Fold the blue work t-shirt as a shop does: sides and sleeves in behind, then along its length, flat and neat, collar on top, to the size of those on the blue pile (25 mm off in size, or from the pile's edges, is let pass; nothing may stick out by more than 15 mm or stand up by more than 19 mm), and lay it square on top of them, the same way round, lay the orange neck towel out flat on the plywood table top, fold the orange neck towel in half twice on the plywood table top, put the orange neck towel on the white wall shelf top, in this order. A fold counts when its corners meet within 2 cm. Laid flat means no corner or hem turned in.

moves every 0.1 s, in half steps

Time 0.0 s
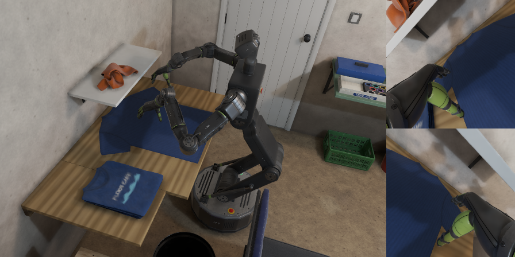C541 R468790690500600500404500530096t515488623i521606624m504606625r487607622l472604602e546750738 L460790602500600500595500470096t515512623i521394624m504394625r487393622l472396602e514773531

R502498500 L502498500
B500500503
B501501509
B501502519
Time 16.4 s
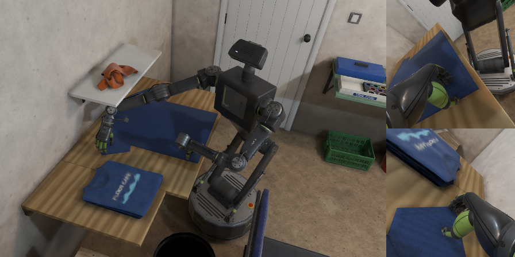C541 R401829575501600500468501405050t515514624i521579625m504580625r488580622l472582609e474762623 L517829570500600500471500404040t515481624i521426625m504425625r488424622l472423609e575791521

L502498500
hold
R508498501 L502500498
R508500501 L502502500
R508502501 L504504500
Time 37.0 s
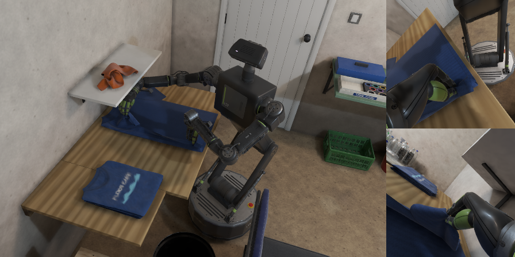C541 R419809631479579442476439425000t514539625i522551626m503549627r488547622l472549610e504786700 L524823591492596473472472408000t516462625i522448626m503451626r488453622l472451609e565783527

R514514540500498498500 L507504511494500503500e487486505
R514516538 L507504511494500501500e485484504
R514516536 L505504511496500502500e485482504
R512516534500500498500 L505504511496500502500e487484505
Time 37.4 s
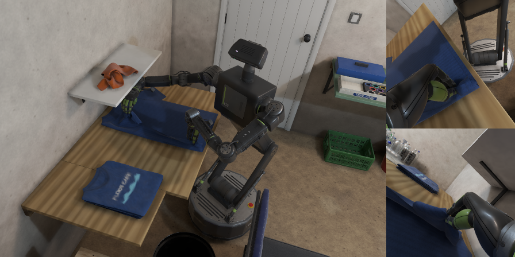C541 R422813640480579442476439425000t514539625i522551626m503549627r488547622l472549610e507787701 L524824593491594468473467410000t516462625i522448626m503451626r488453622l472451609e562780527

R512516534 L505506509496500502500e489486505
R511518531502500498500 L505506507e491492507
R511520527504500498500 L505506507498500502500
R509520525 L505506507
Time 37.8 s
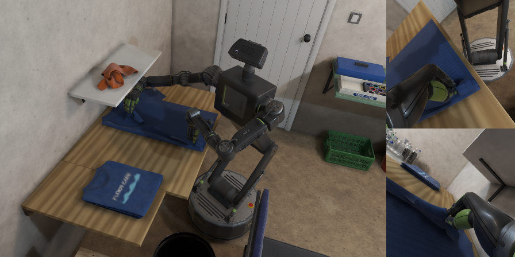C541 R424817647481580443475440424000t514539625i522551626m503549627r488547622l472549610e509787702 L525825594490593466473464411000t516462625i522448626m503450626r488453622l472451609e561778528

R510520523502500498500 L505506507
R510520519502498498500 L503504506498500500500
R506518517504500500500 L504504504
R505510509502500500500
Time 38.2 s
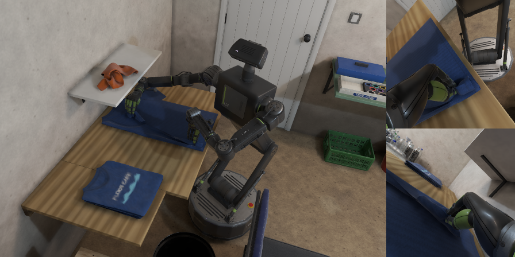C541 R425822651482581445475442423000t514539625i522551626m503549627r488547622l472549610e510788702 L525827596490593465473463411000t516462625i522448626m503450626r488453622l472451609e560779530

R504502502
L502498498500500502500
hold
hold
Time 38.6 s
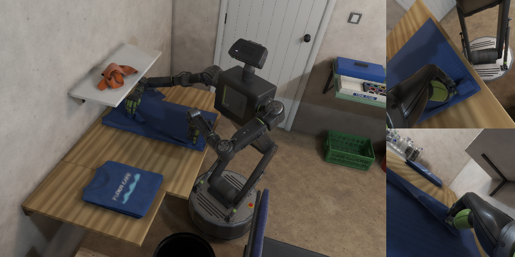C541 R425823651482581445474442423000t514539625i522551626m503549627r488547622l472549610e510788702 L525827596490593465473463411000t516462625i522448626m503450626r488453622l472451609e560779529

hold
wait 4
R504500504 L504500502
R505502509 L505502507
R507504513502500500500 L505502509
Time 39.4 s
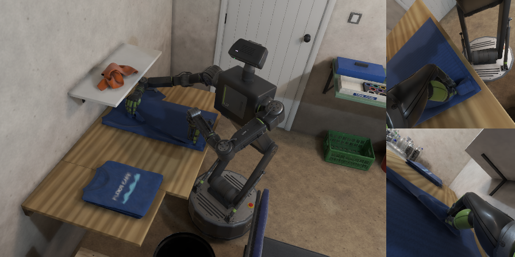C541 R426824653482581445474442423000t514539625i522551626m503549627r488547622l472549610e511788702 L526827597490593465473463411000t516462625i522448626m503450626r488453622l472451609e560779530

R507504513 L505502509
R507504513 L505502509
R505504511 L505500507
hold
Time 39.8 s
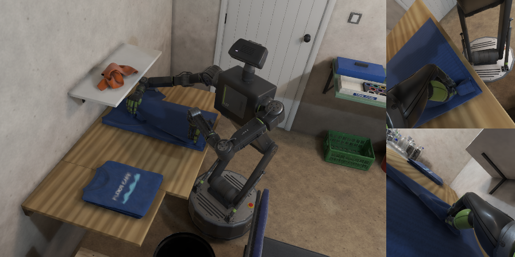C541 R426825655482582445474442422000t514539625i522551626m503549627r488547622l472549610e511788703 L526828598490593465473463411000t516462625i522448626m503450627r488453622l472451609e560780531

hold
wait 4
R504496502502500500500 L504498502t506454472
R505494507t506536480i497480490m502491494r499505500l499504500 L503498506502500500500t504464481i497521490m502508494r499495500l499495501
R505494507504500498500t502510494i499500498m501508498r499518502l497514501 L505498509504500500500t501490495i499498499m501490499r499484501l498484501
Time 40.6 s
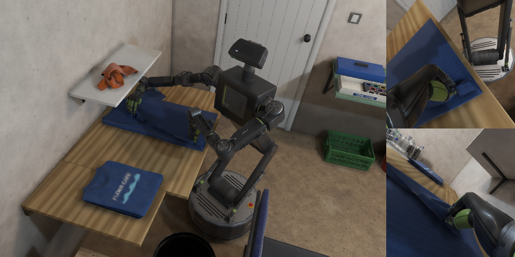C541 R426825656482582446474443422000t514539625i522552626m503550627r487548622l472550610e511788703 L526828599490593465473464411000t516462625i522448626m503450626r487452622l472450610e560780531

R505496507t501485500i499519500m500524501r499527502l499525500 L505498507504500498500t499515500i499483500m500480499r499475500l499478500
R505496507t501478500i499522499m501519499r500518500l501522499 L503498506504500498500t499522500i499479499m501476500r500480500l501478499
R505496507502500500500t501474501i499522498m501517499r501508498 L503498506504500498500t499525500i499479498m501482499r501491499
R505494507504500498500t500488500i500509499r501505498l502506499 L505498507504500498500t500512500i500490499m501493500r501494499l501493499
